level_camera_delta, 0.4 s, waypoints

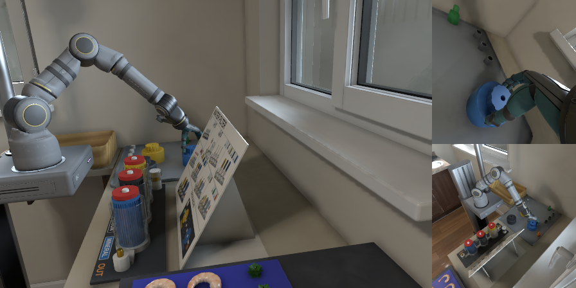R -111 381 1198, 0 100 0, 78 0 62, 70, tips 13 -2 105, 18 81 105, 3 81 105. Base. Camera 449, -2 29 96, 100 5 0

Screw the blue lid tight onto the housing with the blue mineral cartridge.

R500500500500500499473t500514500i500486500m500485500 B500500500
